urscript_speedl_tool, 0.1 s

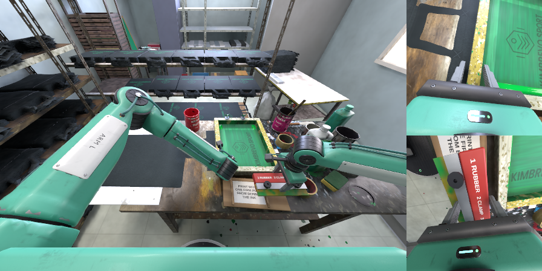R 316 533 267, 0 100 3, -1 -3 100, 69. L 84 600 411, 0 74 67, 100 0 0, 43. Base. Head 0 45. Camera 632, 0 71 71, 100 0 0

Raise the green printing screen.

speedl(in_tool([0.000, 0.000, 0.000, 0.00, 0.00, 0.00]), a=5) # right
rq_move(187) # right
speedl(in_tool([0.000, 0.000, 0.000, 0.00, 0.00, 0.00]), a=5) # left
rq_move(247) # left
set_base([0.000, 0.000, 0.00])
set_head([0.00, 0.00])
